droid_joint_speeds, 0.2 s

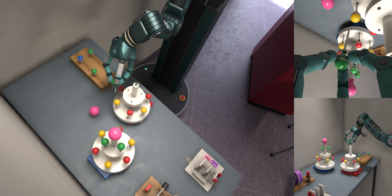R joints -11 18 115 -34 -101 -92, 559 50 245, 51 21 -83, -18 97 14, 21, tips 0 -20 152, 15 9 153, -17 10 152. Torso joints 772. Camera 872 328 913, -45 -20 -87, -64 75 15

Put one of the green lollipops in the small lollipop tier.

[-0.38, 0.30, -0.17, -0.13, -0.21, 0.09, 0.96, 0.000, 0.000, 0.000, 0.000, 0.000, 0.000, 0.000, 0.000, 0.000, 0.000]
